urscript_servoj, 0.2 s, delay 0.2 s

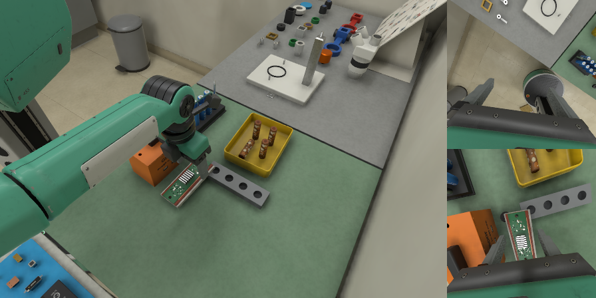R joints 94 41 -101 111 -95 75 9, 555 -142 61, 12 7 -99, 88 -47 7, 66. L joints 120 70 -94 109 109 -110 42, 479 403 305, 0 0 -100, 0 -100 0, 110. Torso joints 527. Camera 686 -494 582, -10 62 -78, 98 19 3
servoj([1.6437, 0.7083, -1.7622, 1.9429, -1.6643, 1.3121, 0.1591]) # right
rq_move(103) # right
servoj([2.1023, 1.2238, -1.6392, 1.9036, 1.8946, -1.9125, 0.7305]) # left
rq_move(0) # left
set_torso([0.527])

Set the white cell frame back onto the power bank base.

servoj([1.6211, 0.7049, -1.7716, 1.9383, -1.6885, 1.2961, 0.1631]) # right
